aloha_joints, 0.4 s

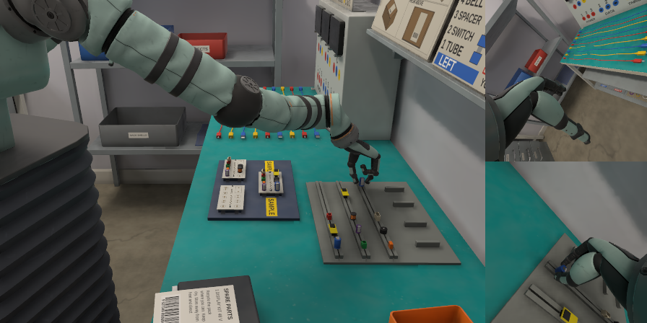R joints 26 48 -9 47 35 -66 82, 469 -646 31, 0 0 -100, 35 -94 0, 7, tips 13 26 104, 13 53 106, 5 37 62. L joints 49 13 -21 96 53 -123 78, 554 82 255, 0 0 -100, -100 0 0, 81, tips 13 10 103, 18 -89 104, 3 -89 105. Torso joints 309. Base. Camera -493 -743 511, 84 35 -42, 38 -92 -2
[0.850, 0.219, -0.375, 1.673, 0.922, -2.142, 1.357, 1.00, 0.013, 0.010, 0.103, 0.018, -0.089, 0.104, 0.003, -0.089, 0.105, 0.459, 0.835, -0.152, 0.820, 0.604, -1.148, 1.436, 0.08, 0.013, 0.026, 0.104, 0.013, 0.053, 0.106, 0.005, 0.037, 0.062, 0.309, 0.000, 0.000, 0.000]

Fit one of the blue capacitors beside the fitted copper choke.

[0.850, 0.219, -0.375, 1.672, 0.922, -2.142, 1.357, 1.00, 0.013, 0.010, 0.103, 0.018, -0.089, 0.104, 0.003, -0.089, 0.105, 0.460, 0.835, -0.152, 0.820, 0.604, -1.148, 1.436, 0.00, 0.013, 0.028, 0.104, 0.013, 0.048, 0.105, 0.005, 0.037, 0.062, 0.309, 0.000, 0.000, 0.000]
